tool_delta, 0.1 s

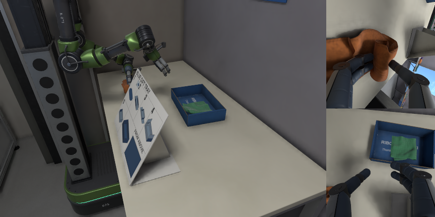R -12 423 1045, 47 87 15, 45 -9 -89, 42, tips 0 -30 145, 12 29 147, -12 29 146. L -230 588 1215, 13 66 -74, 12 -75 -65, 31, tips 0 25 145, 12 -23 147, -12 -23 147. Base. Camera 625, -2 53 85, 100 4 0

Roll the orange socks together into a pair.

R500500500500500500501t500500500i500500500m500501500 L500494494522500500509t500504500i500493500m500494500 B500500500
